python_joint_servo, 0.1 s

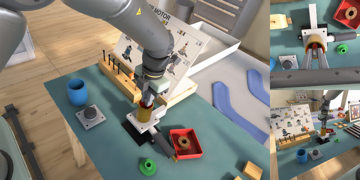R joints 32 33 33 105 -23 49 12, 536 -55 992, -1 0 -100, 0 -100 0, 13. Torso joints 574. Camera 200 -342 1474, 49 51 -71, 78 -62 9
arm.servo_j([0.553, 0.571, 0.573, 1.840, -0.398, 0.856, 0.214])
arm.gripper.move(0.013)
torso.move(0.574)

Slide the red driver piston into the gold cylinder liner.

arm.servo_j([0.550, 0.578, 0.569, 1.842, -0.402, 0.847, 0.217])
arm.gripper.move(0.034)
